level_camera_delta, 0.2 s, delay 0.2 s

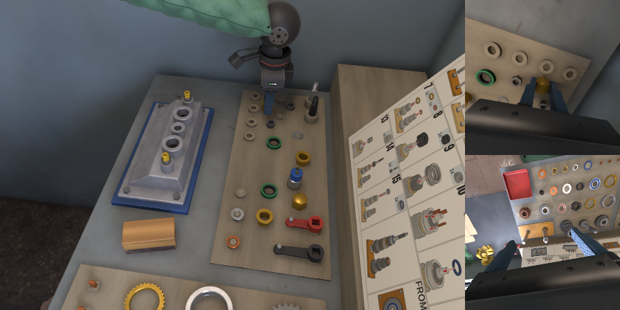R -90 201 -212, 0 100 0, 6 0 100, 110. L 99 580 662, 0 100 0, 7 0 100, 25. Base. Camera 601, 2 76 65, 100 -2 0

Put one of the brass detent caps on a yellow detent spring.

R500500500 L463451490501482500475
